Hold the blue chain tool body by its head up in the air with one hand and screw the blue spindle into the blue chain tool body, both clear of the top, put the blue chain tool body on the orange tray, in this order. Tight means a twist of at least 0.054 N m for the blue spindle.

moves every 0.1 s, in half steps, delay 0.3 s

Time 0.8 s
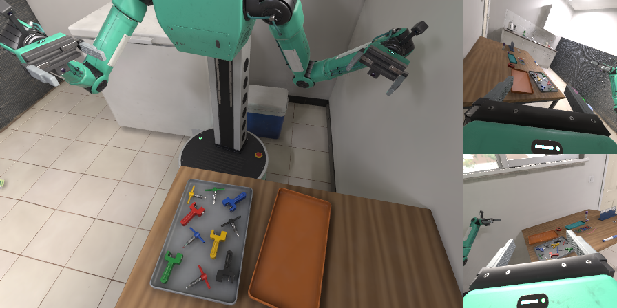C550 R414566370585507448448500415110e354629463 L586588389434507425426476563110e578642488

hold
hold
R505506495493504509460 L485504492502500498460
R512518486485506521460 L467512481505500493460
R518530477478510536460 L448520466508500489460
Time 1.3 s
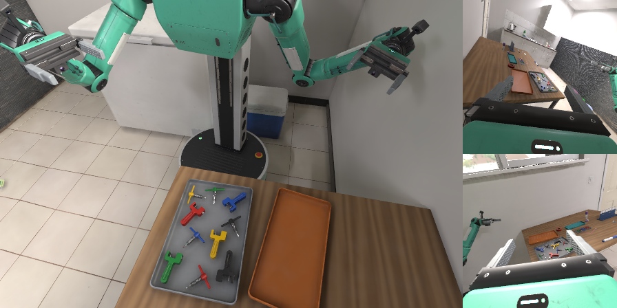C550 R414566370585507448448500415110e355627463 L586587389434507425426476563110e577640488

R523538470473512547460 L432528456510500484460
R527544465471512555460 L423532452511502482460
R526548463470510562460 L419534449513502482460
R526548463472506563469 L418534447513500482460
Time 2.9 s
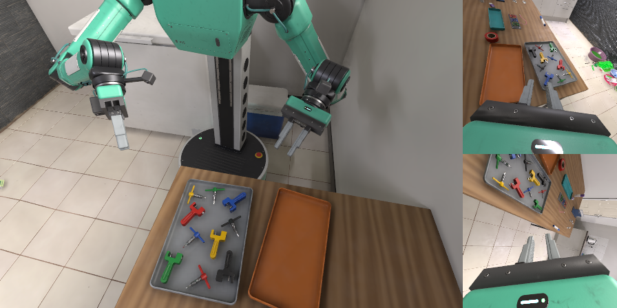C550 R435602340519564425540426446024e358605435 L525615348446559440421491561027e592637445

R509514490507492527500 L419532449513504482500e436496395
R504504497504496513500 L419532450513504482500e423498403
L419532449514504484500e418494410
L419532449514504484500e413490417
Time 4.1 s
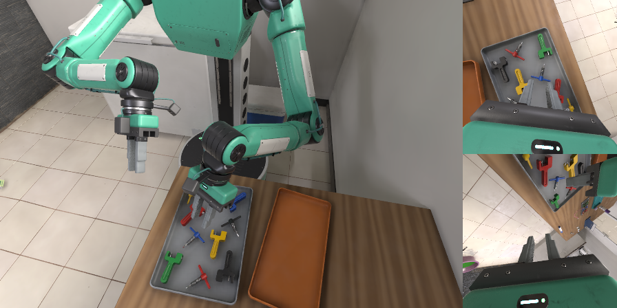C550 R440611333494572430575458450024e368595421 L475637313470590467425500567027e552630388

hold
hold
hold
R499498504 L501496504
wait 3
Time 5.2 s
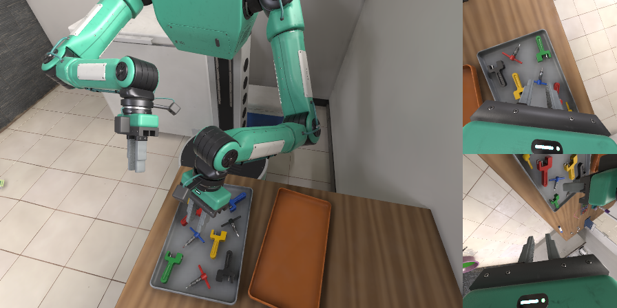C550 R440611333494572430575458450024e368595421 L473638312472591469426500567027e550629386

L482534487498506500500
L486528490
L489524494
L493522495500500500500
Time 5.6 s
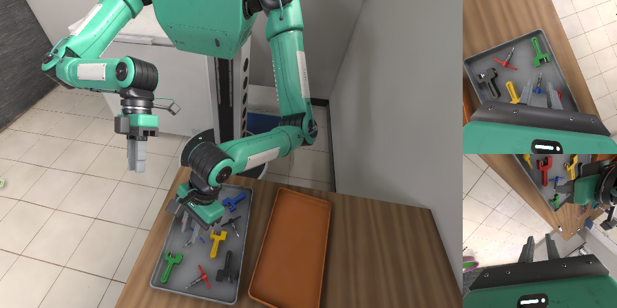C550 R440611333494572430575458450024e368595421 L468646308470591470429500571027e548629386

L496512499
hold
hold
L500496502500500500473
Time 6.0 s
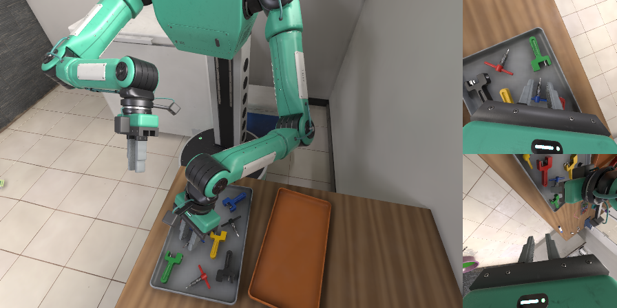C550 R440611333494572430575458450024e368595421 L466652306470591470430500571027e546630386

hold
hold
hold
hold
hold
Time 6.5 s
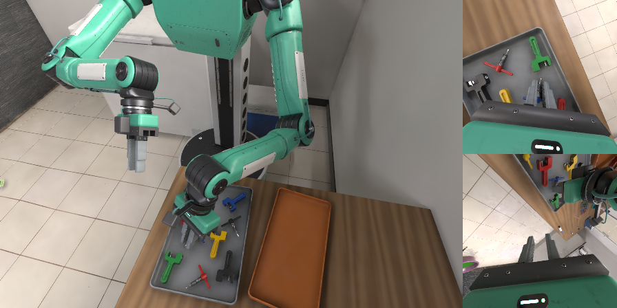C550 R440611333494571430575458450024e368595421 L466652306470591471430500571009e545630386

L499478504e489498498
L498458502503496504500
L491438495512484512500
R500498502 L482428489524470522500
R509498490 L473434484535458529500
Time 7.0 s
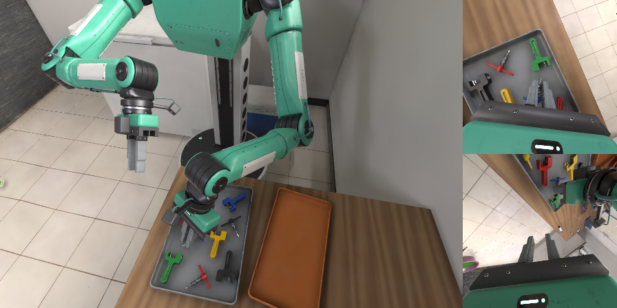C550 R440611333494572430575458450024e368595421 L466649306469591471429499571008e545630386

R518498477 L468450481544452531500
R532498460 L473462484548448533500e433484485
R540498447 L478470489552448530500e443486489
R545496442 L481474495553450528500e469478483
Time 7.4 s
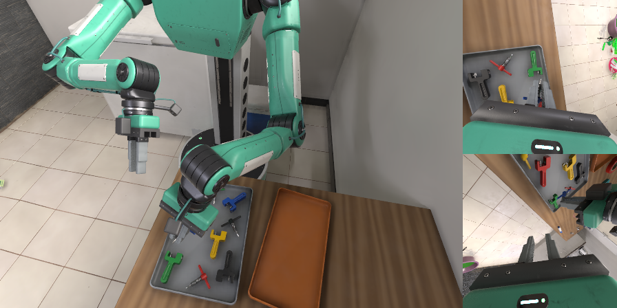C550 R442611331494572430575458450024e369594421 L462635303459589481417472548008e537626381

R544498444e555474467 L485476494555452523500e475476482
R534496458e540464471 L487478496556456519500
R520496474e525474482 L486480498553462516500
R507496491 L486482500540470512500
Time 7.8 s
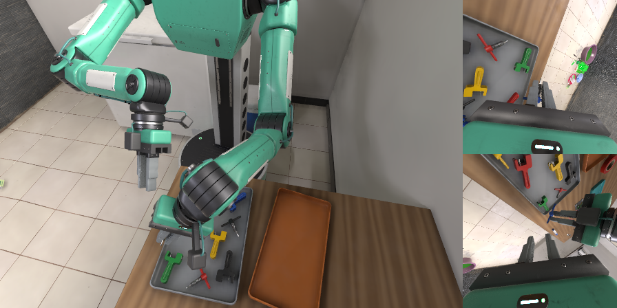C550 R451611319494572431575458449024e380592414 L457629300444583498417444496008e527623378

L492488501527480506500
L496494503512492502500
L498496502504498501500
hold
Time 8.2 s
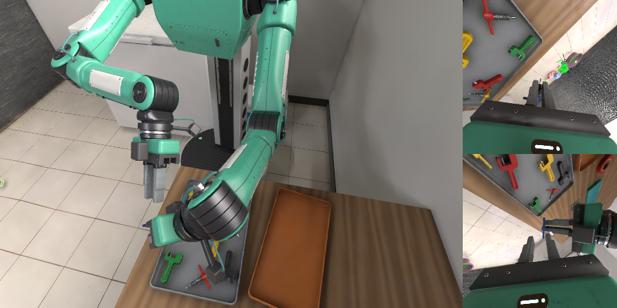C550 R455611314494572431575458449024e386586410 L455626299434575510430444455008e520619376

hold
R502506488497506492500 L500498502
R504516473496512487500
R505522467498514486500e527500492
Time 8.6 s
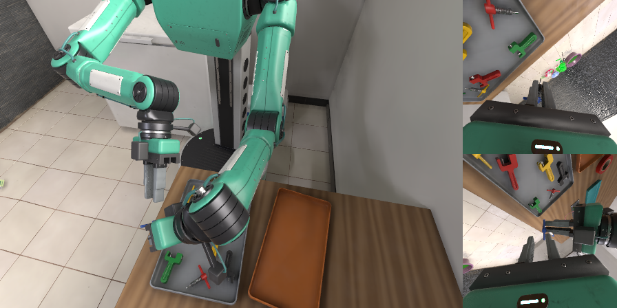C550 R455611314494572430575458450024e386586410 L454625299433573512432446451008e519618375

R505524467498512486500e521488491
R499520472
R499516482499502496500
R499508492
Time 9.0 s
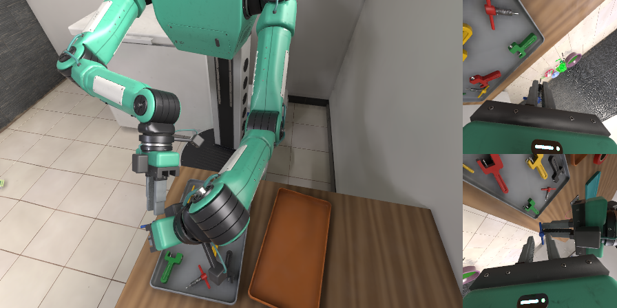C550 R456615308494571430567450444024e390587409 L455625299433573512432446451008e519618375

hold
hold
R499496504498500500476
hold
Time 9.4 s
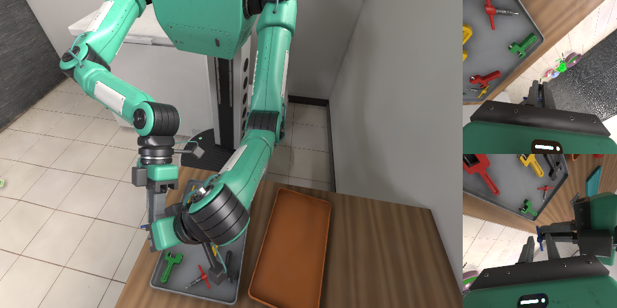C550 R456619303495571430564448443024e393587408 L454625299433573512432446451008e519618375

hold
hold
hold
hold
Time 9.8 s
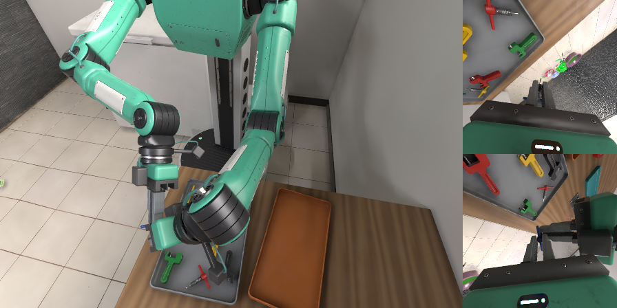C550 R456619304495570429564448444011e392587408 L454625299433573512432446451008e519618375

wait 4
L499498504500500500526
hold
hold
hold
L506490501
L516478499
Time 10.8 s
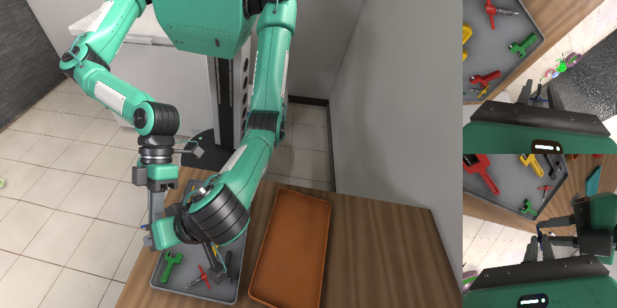C550 R456619304495570429564448444010e392587408 L454626299433573512432446451032e519618375

L532462497498500500500e524484484
L546448496496504499500e547474476
R499488508500498502500 L549456502483518497500e573470474
R501476520502496502500 L543484517465542494500e574482484
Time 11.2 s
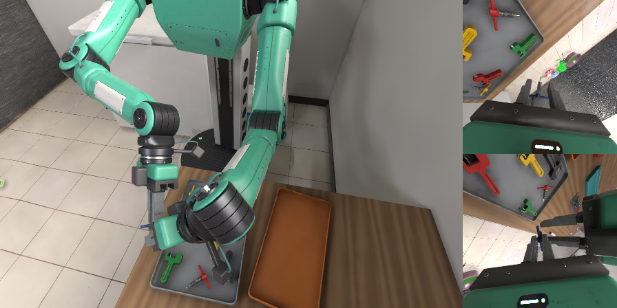C550 R456619304495571429564448444010e392587408 L457623299433573512432446451034e520617375

R501462528509484507500 L537508528454558491500e572488494
R499446533517464515500 L531516531452566492500e566488497
R500434536522450521500 L531518531452568490500e553492501
R500432538524442520500 L530520532454570489500e541498503
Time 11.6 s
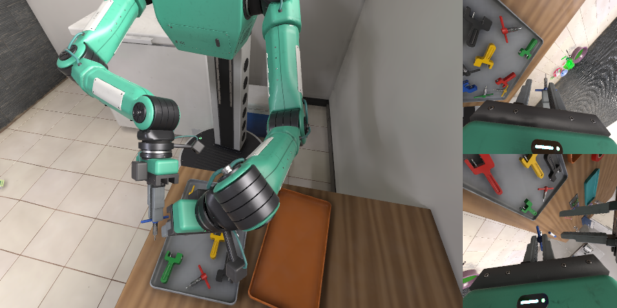C550 R457616306496572430567450445010e391586408 L467617300439578511422442479034e534613371

R502430536523440518500 L530518532458572491500e541492501
R502432534521440517500 L530518532460574490500e555480499
R501444530514450512500 L531518531462574490500
R502460522509464507500 L531518531466576489500
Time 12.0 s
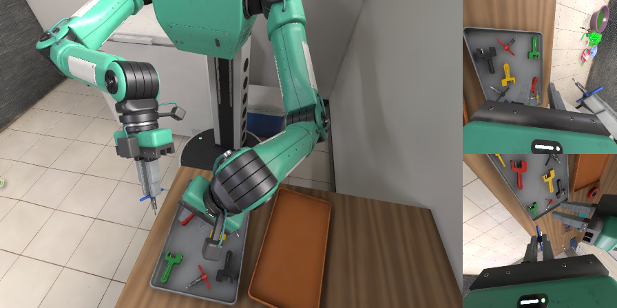C550 R457602314509582443590469469010e384575408 L474621307451586510423451542034e547612372

R500476514507478503500 L530518532467578487500
R499488506 L530518532470578489500
L530518532474578488500
L531516531478580487500e523490502
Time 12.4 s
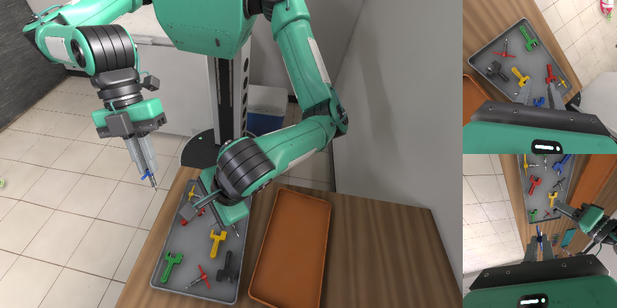C550 R457592319518588457598479499010e382566407 L481626313464593509460475588034e559609372

L531514531480580487500e525484502
L530518532482580487500e534466496
L529516530486578486500e532466497
L529514528490576487500
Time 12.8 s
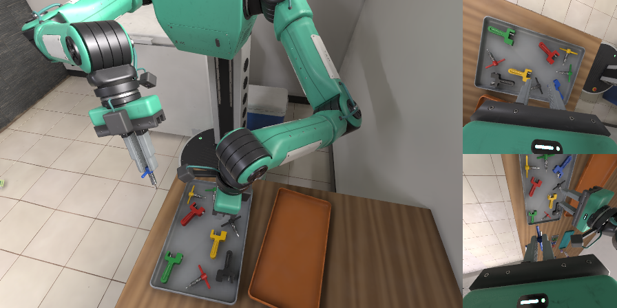C550 R457591319519589458598479500010e382565407 L488631320478597508518496598034e567606374

L522512525492564491500
L515508518495544493500
L508502511499524494500
L501498506500510498500
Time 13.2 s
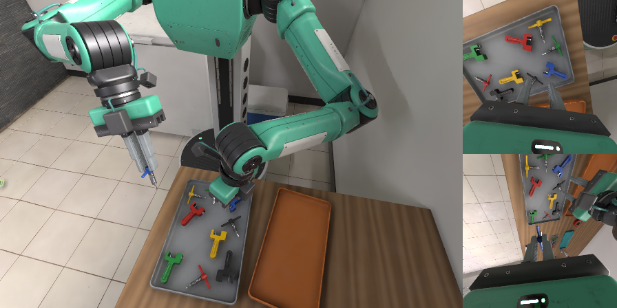C550 R457591319519589458598479500010e382565407 L495635326491599507570501572034e574600374

L498498502500502500500
hold
hold
L499512506
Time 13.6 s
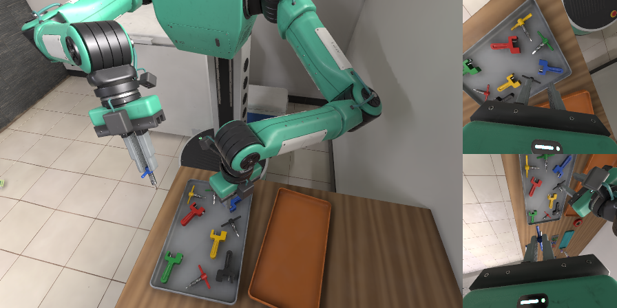C550 R457591319519589458598479500010e382565407 L496636328495600506581500559034e576599374

L499528508
L500540510500502500500
L500546510
L497544509
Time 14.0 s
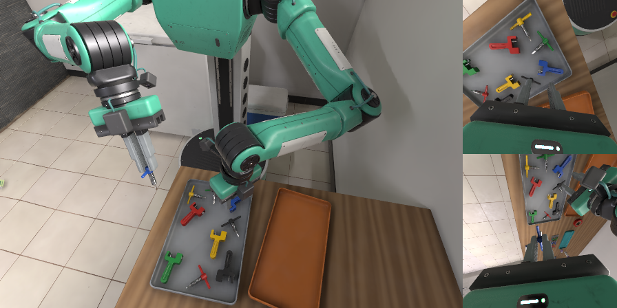C550 R457591319519589458598479500010e382565407 L496638328495600507580500559034e576599374

L497536507
L497528507
L499522504
L499512504
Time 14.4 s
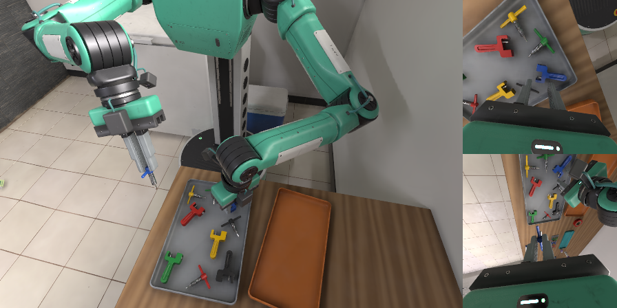C550 R457591319519589458598479500010e382565407 L496648330495600507581500559034e577602377

hold
hold
L500498502500500500466
hold
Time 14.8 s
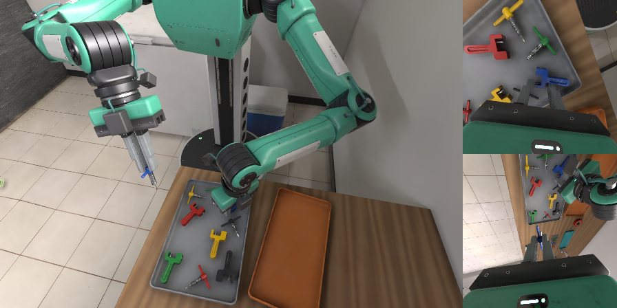C550 R457591319519589458598479500010e382565407 L496652330495600507581500559034e576604378

hold
L498496502
hold
hold
hold
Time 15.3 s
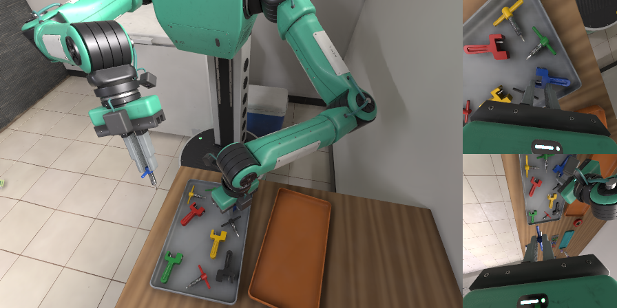C550 R457591319519589458598479500010e382565407 L496652330495600507581500559020e577604378

hold
L498496502
hold
L498496502
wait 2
R502502510504500497500 L498478502500500502500
R505508515511502492500 L496460501501498504500
R510516523518504485500 L488446498502492514500
R515522528521506482500 L477442494504486526500
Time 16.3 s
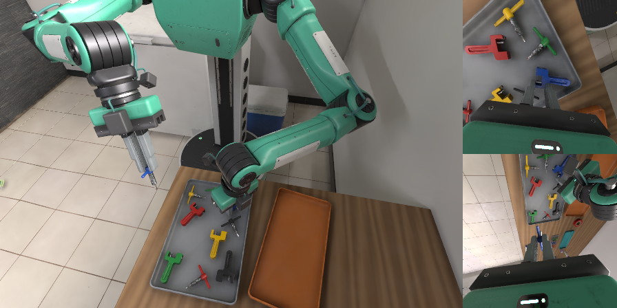C550 R457591319519589458598479500010e382565407 L496652330495600507581500559020e576604377

R516530524520504485500 L470454491508482535500e506514511
R517534515516502489500 L466470489511480543500
R515530506509502494500 L464478490511478545500
R510524500 L466476487511478543500
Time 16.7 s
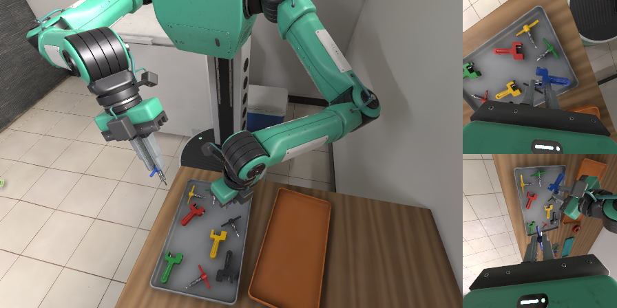C550 R460596324527591470595469493010e383569407 L492641328480598508575510565020e578602377

R502512500 L466476489513480542500
L464476490515482544500
L464474490517482544500
L466474489519482541500
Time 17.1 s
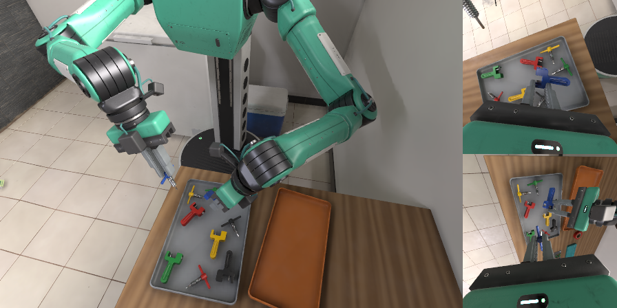C550 R463603324530592475594466491010e385573407 L484636325448585511557526578020e580607382

L466474489519484541500
L466474489519486543500
L470474489521488541500
L472476490518490538500
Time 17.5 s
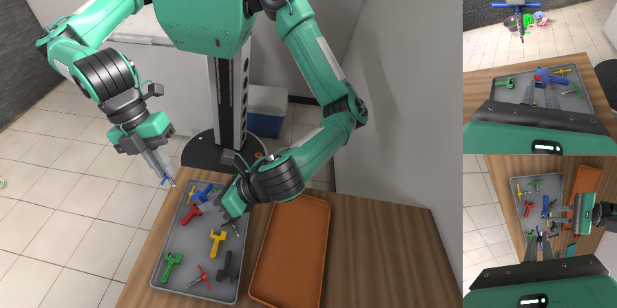C550 R463603324530592475594466491010e385573407 L477630322422561512537529588020e579614386

L479480495515494528500
L488486498509496517500
L494492499503498508500
R501498504
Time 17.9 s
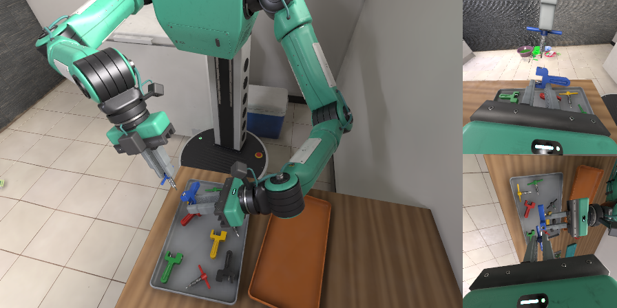C550 R463603324530592475594466491010e385573407 L471625319406533512520524595020e573622390

L498496502500500502500
hold
hold
R504498497500500498500
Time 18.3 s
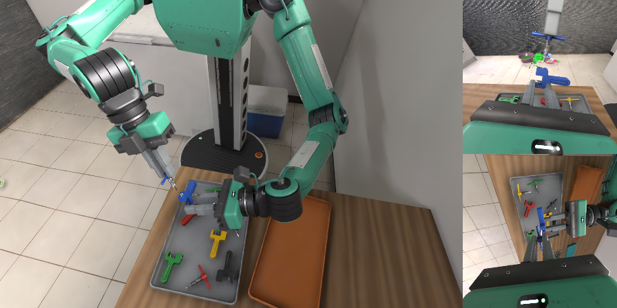C550 R463603324530592475594466491010e386573407 L470624319405527512518523596020e571625391

R511502492499500496500
R513508492497500496500
R509512492
R505512495
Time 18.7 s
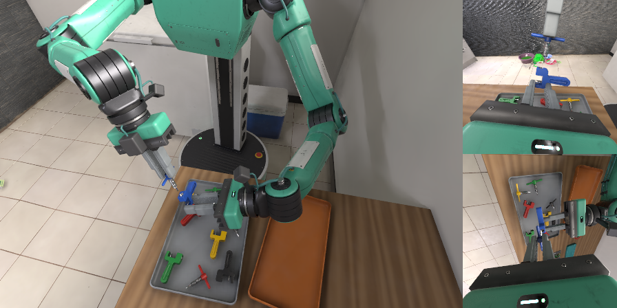C550 R463603324531592475594466491010e386573407 L470624319404527512518523596020e571625391

R504512499
R502510502
R502508502
hold
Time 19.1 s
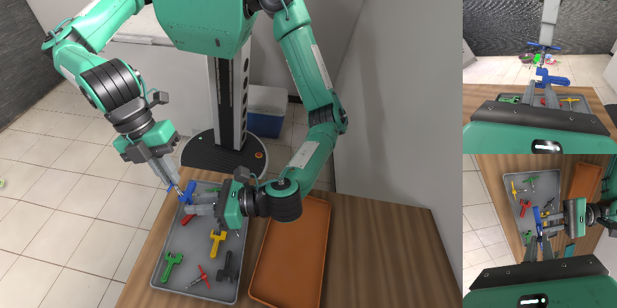C550 R466606321532591474593464491010e389574406 L470624319404527512518523596020e571625391

R500500502 L499496504500500500500
hold
hold
R500500502514540488500
R501500504528580475500e510520500
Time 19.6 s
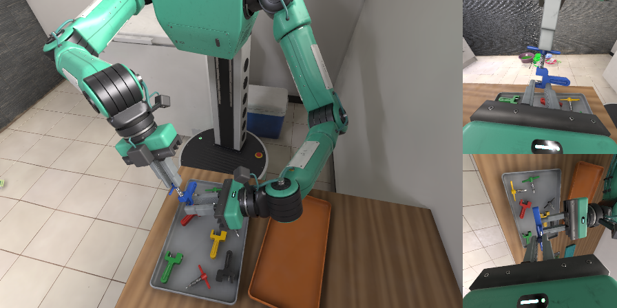C550 R466607321533591474593464491010e389575406 L470625319404527511518522596020e571625391

R501498504532594472500
R501500504532594472500
R501500504534594472500
R501500504534594472500e512522502
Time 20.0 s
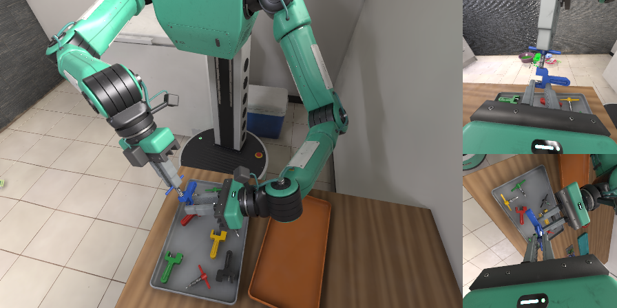C550 R466607321533591474577458452010e390577407 L470625319405528511518522596020e571625391

R501500504534594472500
R503500504534594472500
R503500504534594472500
R503500506534594472500e517522503
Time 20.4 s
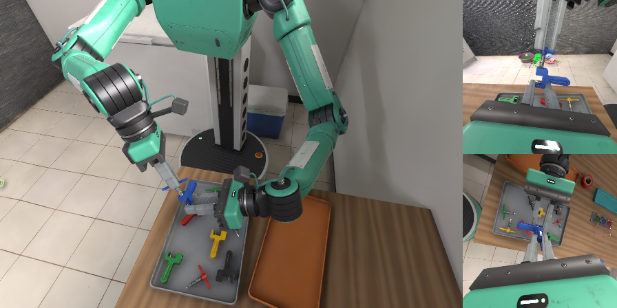C550 R466607321534590473514467407010e391581407 L470625319405527512518522596020e571625391

R503500506534594470500
R503500504534594470500
R503500504534594472500
R505500503534592472500e527522502
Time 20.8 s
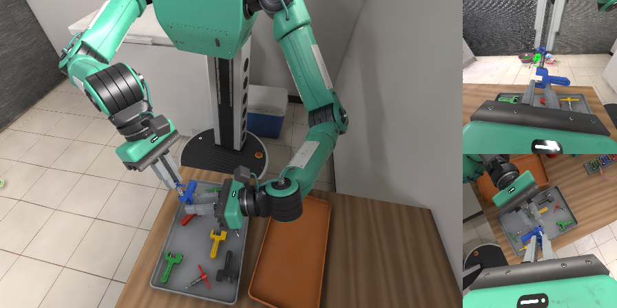C550 R466607321533590472443495418010e393585408 L470624319405527512518523596020e571625391

R505500503534592470500
R505500503534594470500
R503498504534594472500
R503500504530586473500
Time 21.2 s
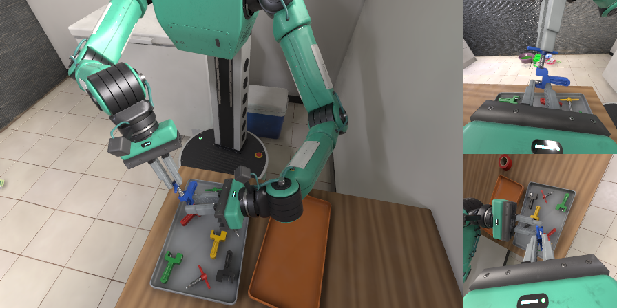C550 R467607321532590471408523470010e396589408 L470624319404527512518523596020e571625391

R505500503519554483500
hold
hold
hold
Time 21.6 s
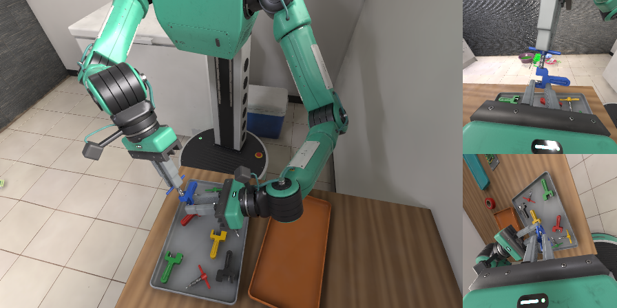C550 R466607321531591471419541542010e400593409 L470624319404527512518523596020e571625391

R503500504487458510540e505494495
R503500504476418524540
R499498504470406527540
R497496505470406525521
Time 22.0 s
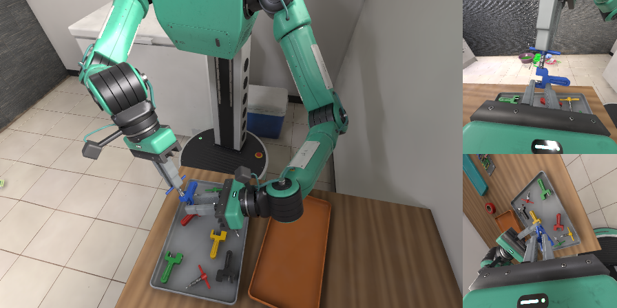C550 R467607321531591472421541546014e401593409 L470624319404527512518523596020e571625391

R498498502470408525500
R498498502468408526500
R498498502468408526500e493484495
R498496502470408527500
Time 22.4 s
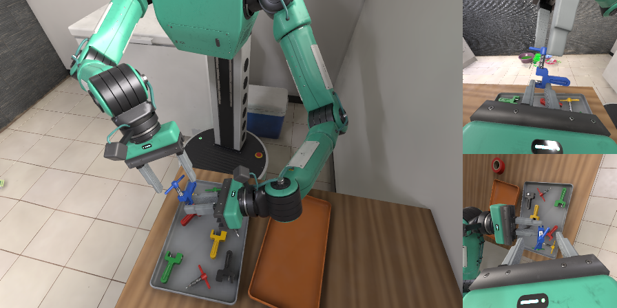C550 R467608321531591474405527483068e398588408 L469624319404527512518523596020e571625391

R501498504470406527500
R501498504470406525500
R498498502470408525500
R496498503468408526500e496490499
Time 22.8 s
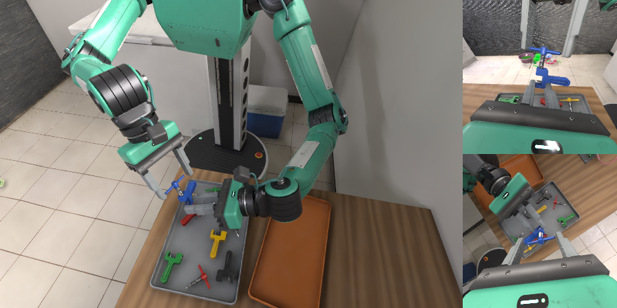C550 R467608321530592474446494416068e395584407 L470624319404527512518522596020e571625391

R498498502468408526500
R500498502470408525460
R498496502470406527460
R499496504472414525460
